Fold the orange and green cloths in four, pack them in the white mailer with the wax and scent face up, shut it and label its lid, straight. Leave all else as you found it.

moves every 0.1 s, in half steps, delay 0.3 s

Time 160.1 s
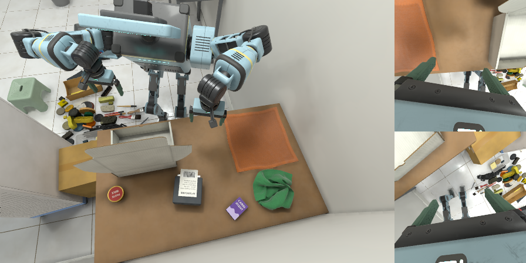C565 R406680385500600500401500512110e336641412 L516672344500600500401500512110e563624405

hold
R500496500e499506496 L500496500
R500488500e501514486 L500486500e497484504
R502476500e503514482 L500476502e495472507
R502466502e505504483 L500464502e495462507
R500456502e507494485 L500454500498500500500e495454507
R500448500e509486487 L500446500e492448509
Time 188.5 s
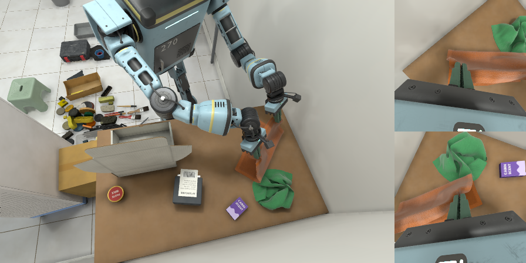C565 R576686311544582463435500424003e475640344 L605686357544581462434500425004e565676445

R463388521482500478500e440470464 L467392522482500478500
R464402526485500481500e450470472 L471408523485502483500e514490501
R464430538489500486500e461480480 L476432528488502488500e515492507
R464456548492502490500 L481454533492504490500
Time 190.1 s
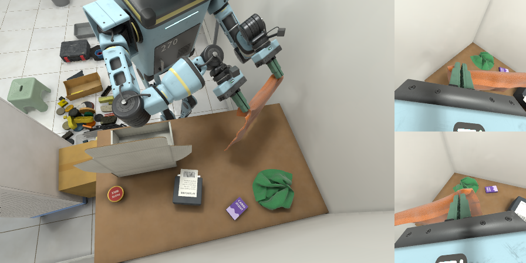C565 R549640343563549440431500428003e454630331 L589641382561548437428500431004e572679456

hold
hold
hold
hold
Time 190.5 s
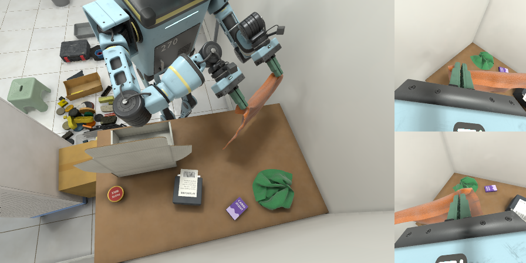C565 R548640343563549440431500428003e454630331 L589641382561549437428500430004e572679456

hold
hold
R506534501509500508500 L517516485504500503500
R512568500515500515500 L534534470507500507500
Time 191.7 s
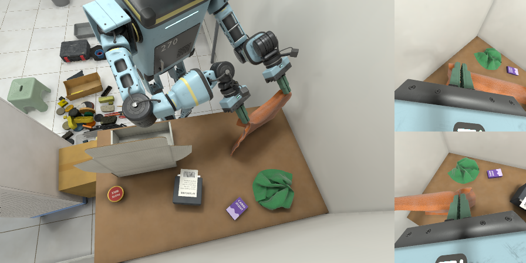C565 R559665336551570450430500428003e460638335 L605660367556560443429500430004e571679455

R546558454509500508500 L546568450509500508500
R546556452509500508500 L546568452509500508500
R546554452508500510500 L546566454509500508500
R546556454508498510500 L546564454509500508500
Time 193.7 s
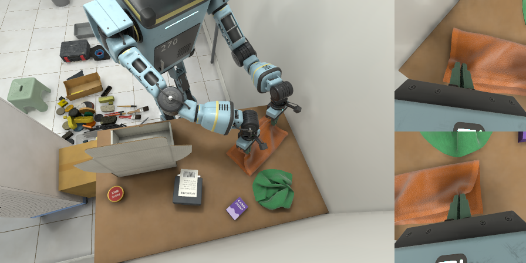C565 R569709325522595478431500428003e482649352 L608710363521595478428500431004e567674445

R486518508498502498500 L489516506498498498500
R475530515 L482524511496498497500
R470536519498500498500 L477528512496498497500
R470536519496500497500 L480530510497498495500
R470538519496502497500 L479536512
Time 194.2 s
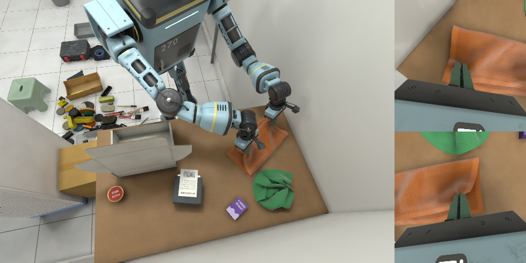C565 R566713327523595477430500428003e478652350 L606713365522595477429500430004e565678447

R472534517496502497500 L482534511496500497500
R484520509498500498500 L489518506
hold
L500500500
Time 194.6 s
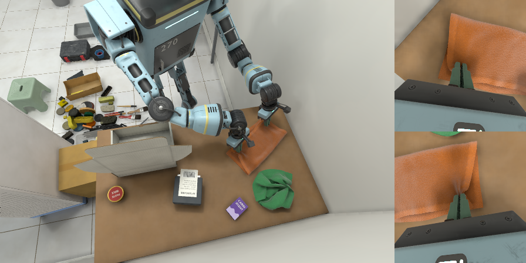C565 R560720331525593475429500429003e470658347 L602720367525594475429500429004e562684452

R498504500502500502510 L502502502500500500510
R495502495 L505500505
R490502490500500500517 L511500508500500500520
R488500488 L512500511
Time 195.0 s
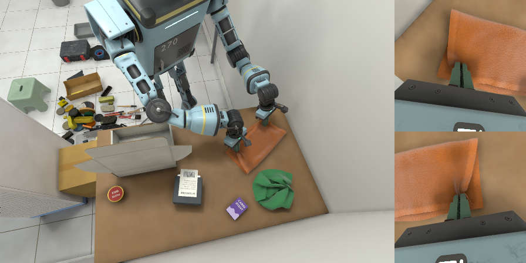C565 R559721331526593475430500429009e469659347 L601720367526593474429500429007e562685453

R490502490500500500514 L510500510500500500514
R488502488 L512500511
R490500490 L511500508
hold
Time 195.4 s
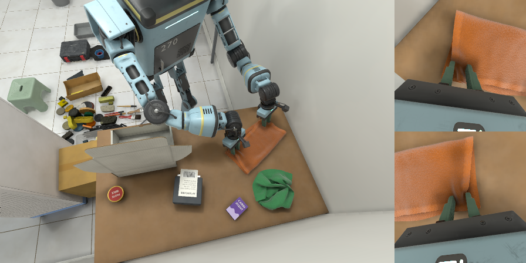C565 R557721329526593475430500429040e467659345 L604720370526593474429500429040e563685454

L502500502
hold
hold
R502464500 L500466500
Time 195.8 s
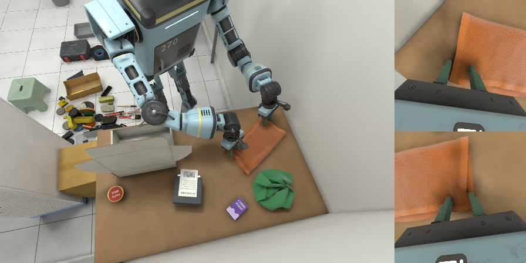C565 R556721328526593475430500429040e465659344 L605720371526593474429500429040e563686455

R510432502500502500508 L501432504498500498500
R531428510496502497500 L502422521491504492500
R550454524494502497500 L503440539486510489500
R567468531493502495500 L506450552480512486500
R575472533491502492500 L507452556477514483500
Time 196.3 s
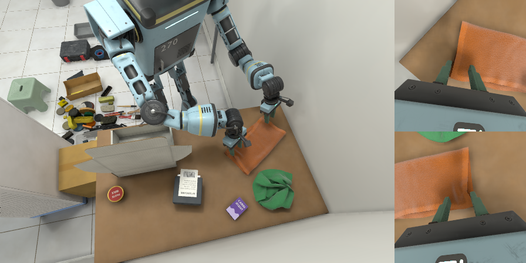C565 R558710329526593474429500430048e467655344 L605709373528592472428500430040e565685457

R575478533491502492500e563480545 L503454558477514481500
R577478533491502492500e563474551 L503454558477514481500
R577476535491500492500 L503454560477514481500
R571478532493500493500 L503456556479514484500
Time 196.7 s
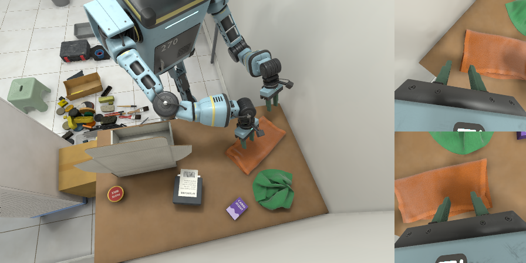C565 R574704336530590468428499431048e480651352 L606698385535582455422499438040e567692474

R543486521495502495500 L502472533488510489500
hold
R500502498 L498500498500500500500
hold
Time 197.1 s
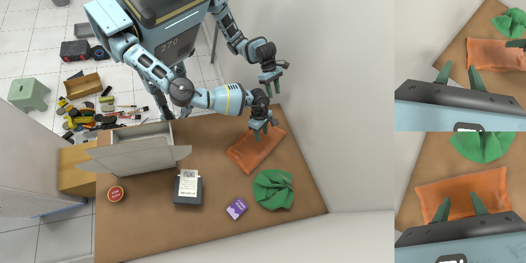C565 R588700342533587464427499431048e492647364 L607689396539570440416500445040e567694490

hold
hold
hold
R501526496497500495500
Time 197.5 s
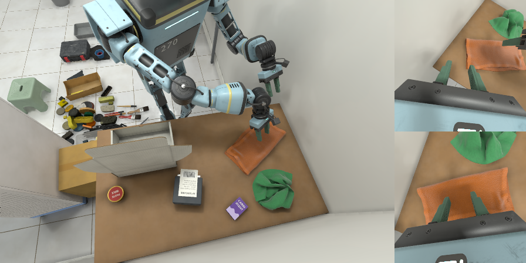C565 R588700342534587463427499432048e492647364 L606689396539570440416500445040e567694490

R505574493490502490500
R505600495488502488500
R506590499491502492500
R502562500494500497500
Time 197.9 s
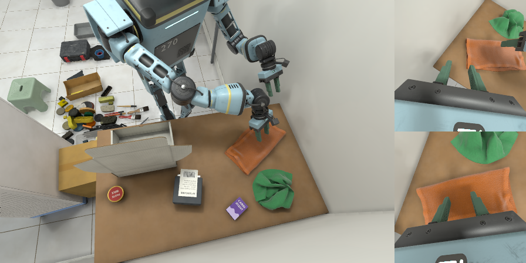C565 R588707341536584460426500432048e492651365 L606689395539570440416500445040e567694490

R500534502
R498514500
R498512500
L502502500
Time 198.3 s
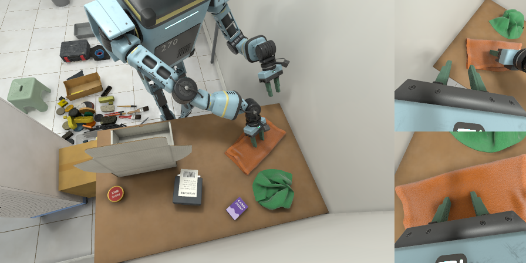C565 R589721341540581456426499432048e493657371 L606689396539570440416500445040e567694490

hold
hold
hold
R494510497502500500490
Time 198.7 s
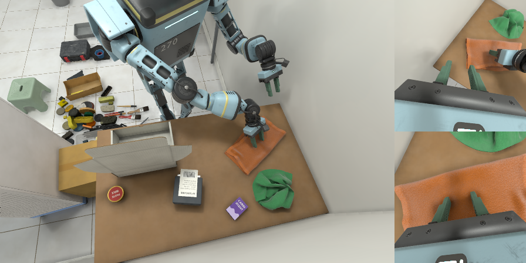C565 R589721341540581456426500432048e493658372 L606689396539570440416500445040e567694490

R491508494502500500490
R488508489502502502490
R486510487499502504490
R486508489500500502490
R486508489502500502490
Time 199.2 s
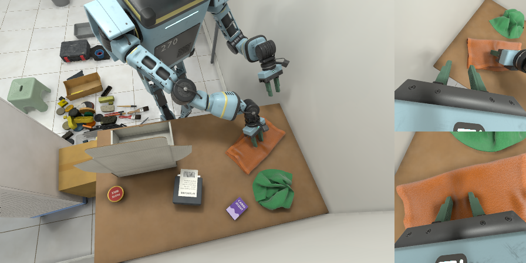C565 R588721341541581457426501432031e491658369 L606689396539570440416500445040e567694490

R488510489502502502490
R488510488500502502491
R488508489500500502494
R488508489501500504494
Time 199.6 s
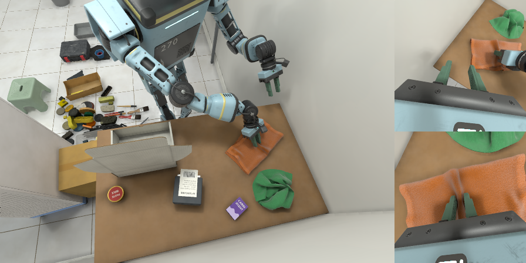C565 R587721339541581457426501432013e489659367 L606689396539570440416500445040e567694490

R491504492501502504495
R495498493
hold
hold
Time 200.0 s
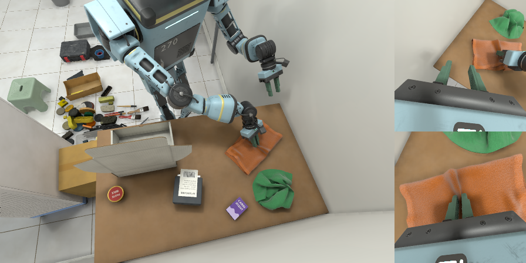C565 R585721338540581457426500432008e488659365 L606689396539570440416500445040e567694490

R498502500500500500500
hold
hold
R500450498504500503506
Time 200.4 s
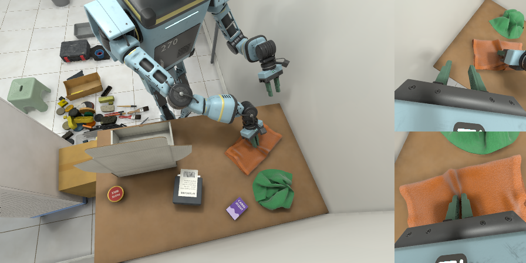C565 R585720338540581456426500433008e488659365 L606689396539570440416500445040e567694490

R500396498505500505500
R500368498506502503506e497436463
R496376499506502503500e498436467
R486378497504502503500 L500502500
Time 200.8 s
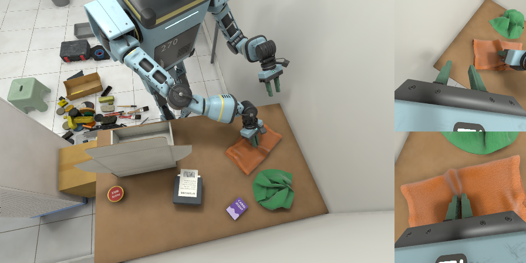C565 R585709337538582458426500433009e487655361 L607689395539570440416500445040e567694490

R471388494500506502500
R451396488498510500500
R433406487496512497500
R414416483494514497500e438470441
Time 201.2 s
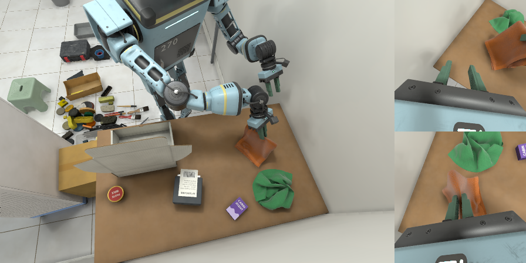C565 R581683337536583458425500434009e485643353 L607689396539570440416500445040e567694490

R401426483494516497500e432474442 L500500500500500500496
R393444483498518498500e426484449 L501500494
R385458486504520501500e423494454 L502500490502498500496
R378474488508520502500e420500460 L503498484
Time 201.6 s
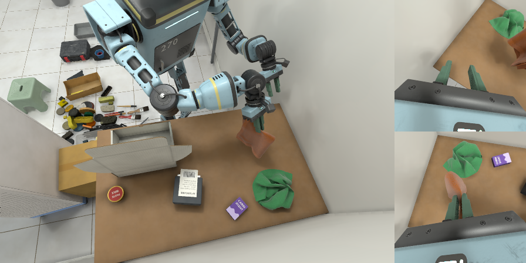C565 R567666334534581453420499441009e472636341 L607689395539570440416500445040e567694490

R373492492511520504500e412492460 L504502480504498503496
R369496493513520507500e400462460 L504498478504498503500
R367500494515520507500e390444466 L504498478504498503500
R366502496517520507500e387452476 L504500478504498503500
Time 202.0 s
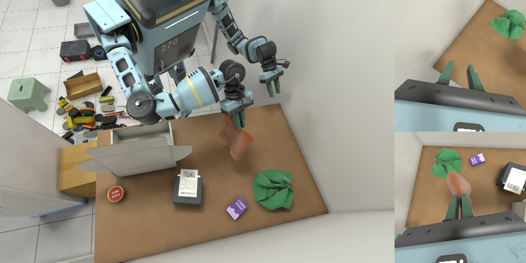C565 R538658331527583451412501453009e455635332 L607689392539571442417500444030e568694486

R366502496517520507500e385464486 L504500478504498503500
R368506497517520507500e387482494 L504502480506498503500
R368506497517520505500e385494504 L506498479
R375520494515518505500e386506512 L504500478504498503500
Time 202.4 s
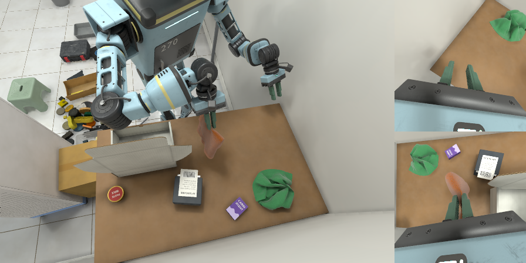C565 R513658331518588457407501465009e430625326 L608689388538573444418500443030e569692480

R389536493513514505500 L502498480504498503500
R404566491513510505500 L504500480504498503500
R417586488511504504500 L506500479504498503500
R425598485510502502500 L504500478504498503500
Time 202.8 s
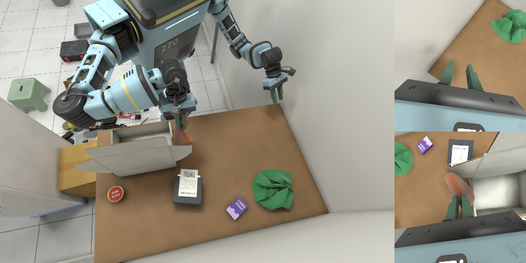C565 R483662330508594466402500478009e406626329 L609689383538576447418500442030e570690474

R427602486508500500500 L504500478504498503500
R427604486507498495500 L504500478504498503500
R427600486503498493500 L504498480504498503500
R425592485503498493500 L506498481504498501500
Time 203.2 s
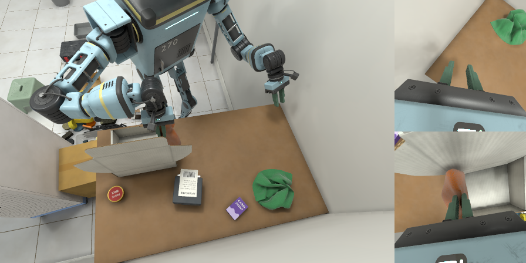C565 R468680327506596472402500480009e386631337 L610689379537578449419500441030e571687469

R425582487503498493500 L506500481504498501500
R425570485502498492500 L504500478504498503500
R427560486502498492500 L504500478504498503500
R427552486502498492500 L504498478504498503500
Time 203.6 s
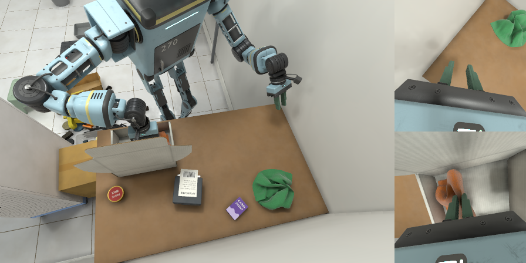C565 R452701324511596476402506479009e371630348 L611689375536580452420500440030e571685463

R435544489502498492531 L504500480
R457526492
R482508497
R496500499 L502500500
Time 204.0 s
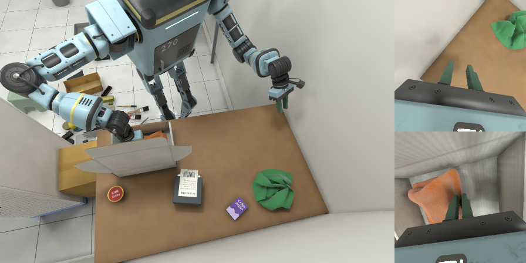C565 R435714321518596477403512477013e362624356 L612688369535582455421500439030e571682458

R496492499
R498450500
R502404500500500500520
R513388505502498502500
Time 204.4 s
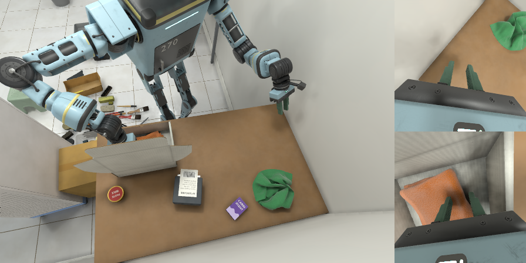C565 R433715320518596477403513477040e361623357 L612689369535582455421500439030e571681458

R529396510503498505500e497500506
R555412519504496509500
R578426529506494513500 L500500498502500500500
R591438536507494518500
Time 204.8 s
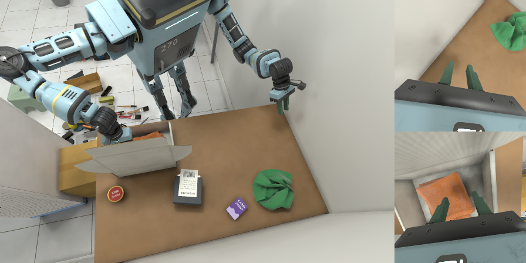C565 R434696321517596478404512477060e358619362 L612688369535582455421500439030e571681458

R589444536507494518500 L500500500
R557464523504496511500
R519488508
hold
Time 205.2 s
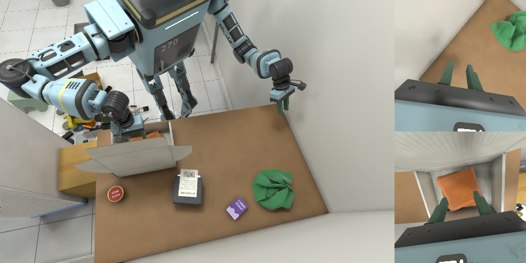C565 R450680328508598482404503473060e373627346 L612689369535582455421501439030e571681458

R498502500500500500500
B501500499
B507502490
B518506474
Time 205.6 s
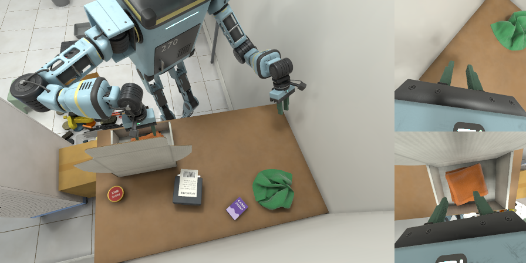C565 R455677329505598483404500472060e376629343 L612688369535582455421501439030e571681458

B531510457
B541512444
B547513436
B548513436
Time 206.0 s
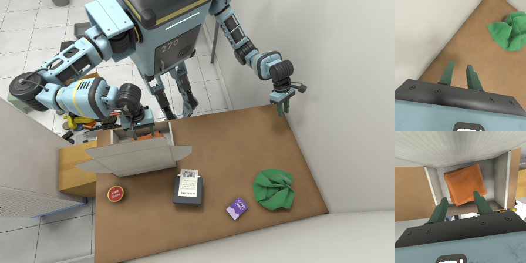C565 R452677328504598483403500477060e374629346 L611688360533582453418501443030e577681447

B544513440
B536510450
B524507466
B511503484
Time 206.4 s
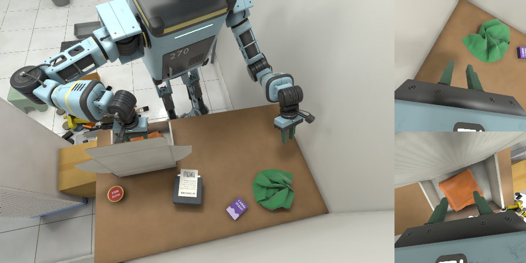C565 R446678321501598483400500495060e372629354 L608689322524582448409501459030e590681414

R495498505
hold
hold
hold
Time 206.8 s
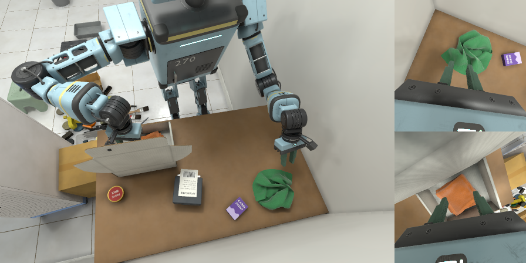C565 R442678317499599483400500504060e371629356 L604689305519582447406501467030e593681402

hold
hold
hold
L528546483507492503497
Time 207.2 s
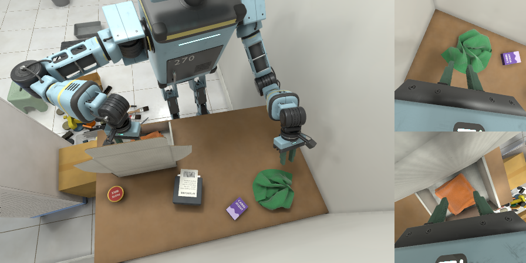C565 R442678318499598483400500504060e371629357 L603689306519582446406501467030e593681403

L556590464513486507497
L561600461513484507500
L554586466511484504500
L541568475509488504500
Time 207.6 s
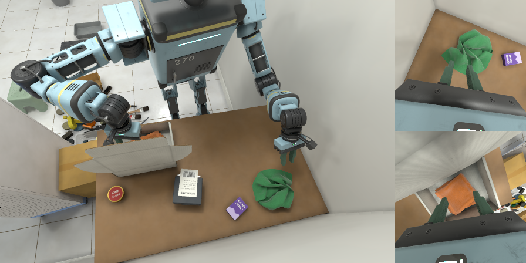C565 R441677318499598483400500504060e371629357 L609698302520585452407500462027e592679401

L521536486506494503500
L507510497
L500500500
hold
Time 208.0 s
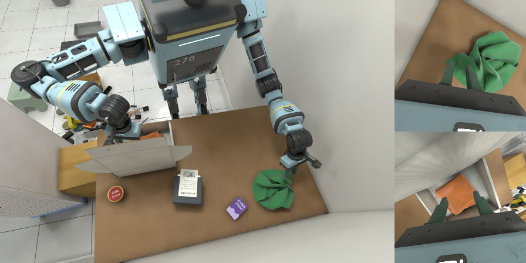C565 R441678318499598483400500504060e371629357 L618712297520589459411500455027e590673394

L500508498
L500524498
L500538498
L500544498
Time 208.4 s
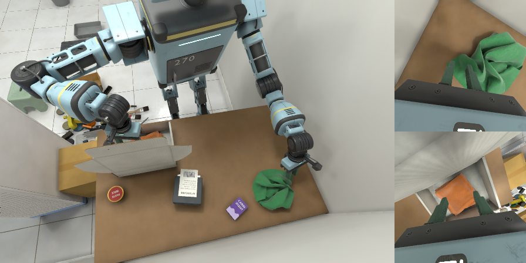C565 R442677318499598483400500504060e371629357 L618713297521589459411500454027e590673394

L500540498
L500524500
L500512500
hold
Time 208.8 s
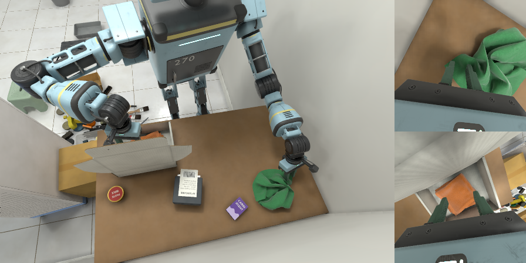C565 R442678318499598483400500504060e371629357 L618721296520589459411500454027e589674394

hold
hold
L496508499502500500490
L492508498502500500490
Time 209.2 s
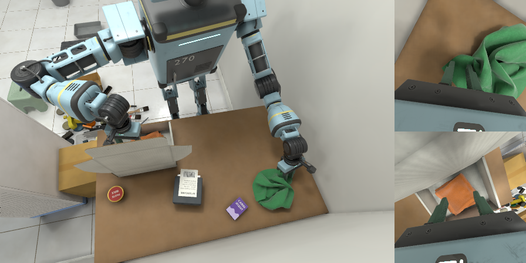C565 R441678318499598483400500504060e371629357 L618722296521589459411500454027e589674394

L491508496502500500491
L491508496500500500492
L493508497500500500495
L492508498
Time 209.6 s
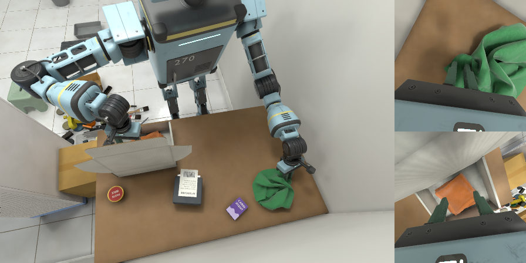C565 R441678318499598483400500504060e371629357 L617722295521589459411500455009e588674393

L494504499
L496500499
L498498500
hold
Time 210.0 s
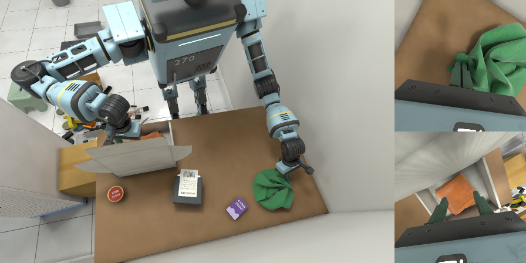C565 R441678318499598483400500504060e371629356 L616722295521589459411500455002e587674393

hold
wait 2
L470482517500502500500
L440466535498504500500
L416472547496508499500
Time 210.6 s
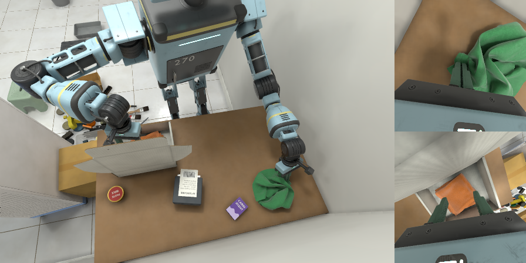C565 R441677318499598483400500504060e371629357 L615721295521589459411500455002e587674393

L399486548496510497500
L389496546496510497500
L388498543496510499500
L425500530498508500500
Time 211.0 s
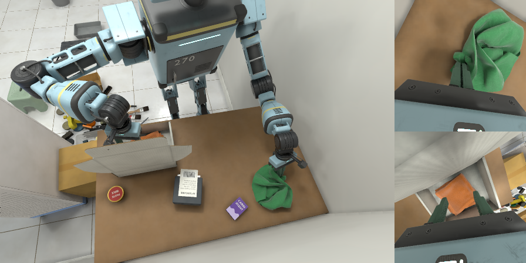C565 R441677318499598483400500504060e371629357 L602716302520588456409500458002e584686403

L467500514
L495500503500500500500
hold
hold
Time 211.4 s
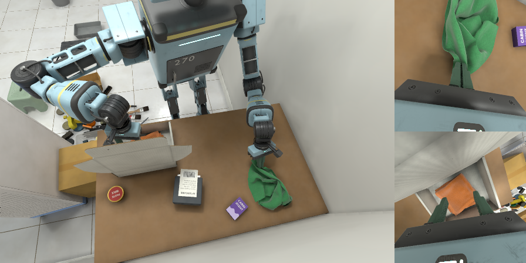C565 R441677318499598483400500504060e371629357 L583715310518587453407500464002e579692409

hold
B495498507
B485495522
B474491540
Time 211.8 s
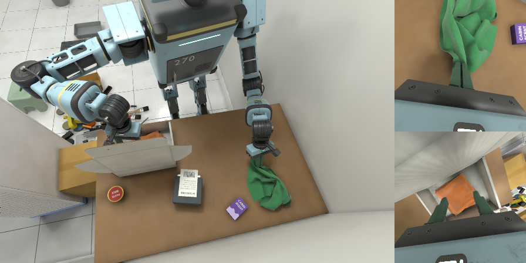C565 R441677318499598483400500504060e371629357 L583715310518587453407500464002e579692409

B464488554
B458485562
B457485564
B459485563
